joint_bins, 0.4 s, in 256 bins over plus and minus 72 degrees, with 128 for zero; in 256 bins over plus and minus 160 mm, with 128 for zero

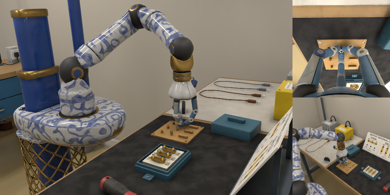R joints -63 55 -77 108 58 69 -5, 490 78 23, 0 0 -100, 86 -50 1, 6, tips 0 -11 146, 10 6 146, -10 6 145. Torso joints 424. Base. Camera 900 -715 402, -55 78 -31, 83 56 -5

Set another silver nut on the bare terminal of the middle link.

128 127 127 127 127 129 129 0 128 128 128 128 128 128 128 128 128 128 128 128 128
